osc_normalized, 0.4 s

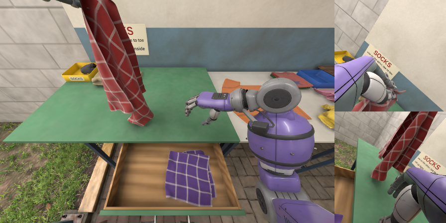R 433 -108 963, 14 22 -97, 48 83 26, 51, tips 15 14 125, 21 80 125, 4 80 126, -13 81 122. L 533 161 1282, 64 -69 -33, -74 -68 0, 0, tips 15 -43 124, 22 -52 126, 4 -47 126, -13 -47 122. Base. Head 0 48. Camera 174 0 1285, 67 0 -74, 0 -100 0

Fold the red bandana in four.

[0.000, 0.000, 0.000, 0.000, 0.000, 0.000, -0.08, 0.000, 0.000, 0.000, 0.000, 0.000, 0.000, 0.000, 0.000, 0.000, 0.000, 0.000, 0.000, 0.000, 0.000, 0.000, 0.000, 0.000, 0.000, 1.00, 0.000, 0.000, 0.000, 0.000, 0.000, 0.000, 0.000, 0.000, 0.000, 0.000, 0.000, 0.000, 0.000, 0.000, 0.000, 0.000, 0.000]
